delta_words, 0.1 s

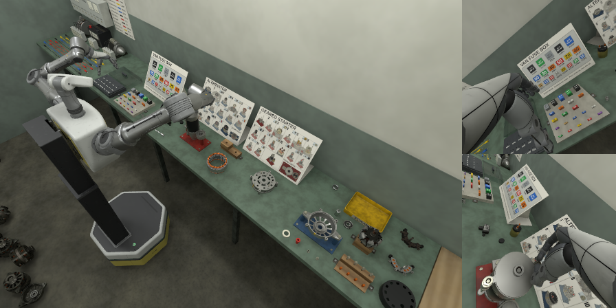R -192 1025 1246, 0 100 0, -2 0 100, 1, tips 18 38 122, 20 62 123, 7 48 68, -11 47 60. L -802 949 1547, 0 100 0, -68 0 -74, 104, tips 9 10 133, 25 -112 135, 6 -113 135, -11 -113 131. Base. Camera 1254, 1 76 66, 100 -2 0

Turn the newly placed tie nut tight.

R right 0 open 5t499496500i499504500m500500500r500499500 L right 0 B500500500
